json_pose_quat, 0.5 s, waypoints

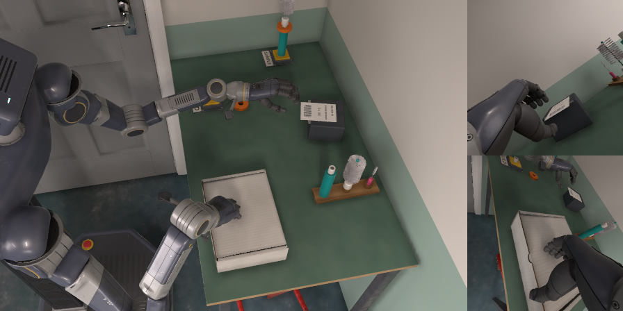R 459 -99 94, -2 -5 -100, 63 77 -5, 80, tips 15 -1 124, 21 94 126, 3 95 124, -13 94 122, -28 94 108. L 729 297 97, 80 -17 -58, -57 12 -82, 45, tips 15 -17 125, 21 -77 125, 4 -77 125, -13 -78 121, -27 -80 109. Base. Camera 450 -630 1163, 6 57 -82, 99 -11 0
{"right": {"position": [0.459, -0.099, 0.094], "rotation": [0.004, -0.336, -0.941, 0.027], "gripper": 0.080, "thumb": [0.015, -0.001, 0.124], "index": [0.021, 0.094, 0.126], "middle": [0.003, 0.095, 0.124], "ring": [-0.013, 0.094, 0.122], "little": [-0.028, 0.094, 0.108]}, "left": {"position": [0.729, 0.297, 0.097], "rotation": [0.288, -0.561, 0.689, -0.357], "gripper": 0.045, "thumb": [0.015, -0.017, 0.125], "index": [0.021, -0.077, 0.125], "middle": [0.004, -0.077, 0.125], "ring": [-0.013, -0.078, 0.121], "little": [-0.027, -0.080, 0.109]}, "base": [0.000, 0.000, 0.000]}

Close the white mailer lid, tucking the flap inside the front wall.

{"right": {"position": [0.459, -0.098, 0.090], "rotation": [0.012, -0.336, -0.941, 0.032], "gripper": 0.081, "index": [0.020, 0.094, 0.125], "middle": [0.005, 0.094, 0.126], "ring": [-0.012, 0.094, 0.122], "little": [-0.028, 0.096, 0.107]}, "left": {"position": [0.732, 0.299, 0.097], "rotation": [0.292, -0.563, 0.685, -0.359], "thumb": [0.015, -0.016, 0.125], "ring": [-0.013, -0.077, 0.122]}}
